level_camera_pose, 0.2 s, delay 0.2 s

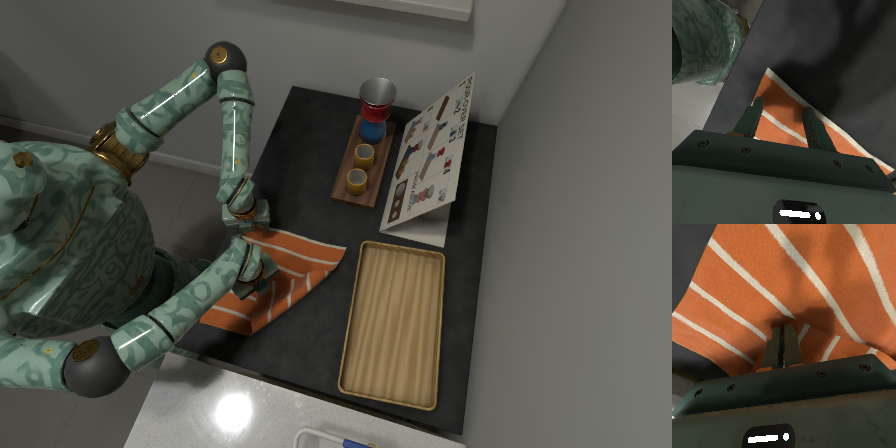R -206 905 253, 0 100 0, 77 0 64, 4. L -241 907 418, -1 100 0, 99 1 13, 54. Base. Camera 925, -2 90 43, 100 2 0
R449726313500600500577500564004 L440727355499600500599501513054 B500500500

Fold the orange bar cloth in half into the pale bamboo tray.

R449727313500600500577500564007 L440728355499600500599501513054
